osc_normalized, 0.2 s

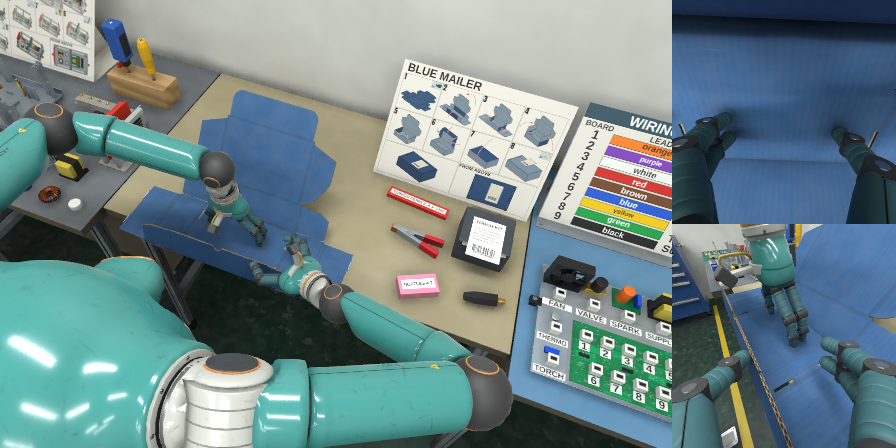R 401 -97 873, 43 80 -42, 88 -47 0, 76, tips 0 -46 146, 12 48 147, -12 48 147. L 463 29 819, 10 -1 -99, 1 100 -1, 108, tips 0 62 146, 12 -64 146, -12 -62 147. Base. Camera -74 -380 1734, 57 17 -80, 36 -93 5

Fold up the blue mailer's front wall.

[-0.146, 0.000, 0.023, 0.000, 0.000, 0.000, -0.20, 0.000, -0.008, 0.000, 0.000, 0.000, 0.000, 0.000, 0.000, 0.000, 0.000, 0.000, 0.000, 0.000, 0.000, 0.000, -0.71, 0.000, 0.000, 0.000, 0.000, 0.000, 0.000, 0.000, 0.000, 0.000, 0.000, 0.000, 0.000]
